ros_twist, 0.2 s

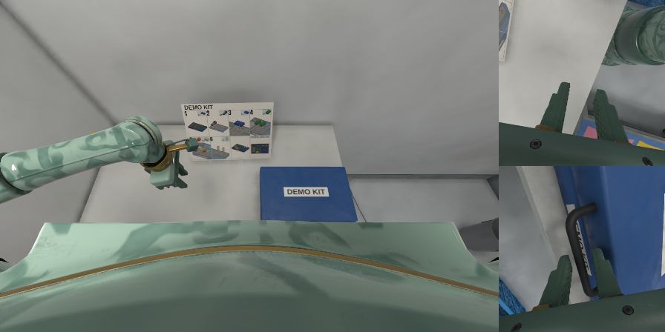R 210 -260 64, 60 -1 -80, 80 0 60, 26. L 299 194 400, 2 -13 -99, -99 -12 0, 30. Base. Head 0 63. Camera 74 0 925, 45 0 -89, 0 -100 0

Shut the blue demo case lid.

right_twist: {linear: {x: -0.051, y: 0.000, z: 0.079}, angular: {x: 0.00, y: 0.00, z: 0.00}}
right_gripper: {position: 0.026}
left_twist: {linear: {x: 0.000, y: 0.000, z: 0.000}, angular: {x: 0.00, y: 0.00, z: 0.00}}
left_gripper: {position: 0.030}
cmd_vel: {linear: {x: 0.000, y: 0.000}, angular: {z: 0.00}}
head: {pan: 0.00, tilt: 0.00}
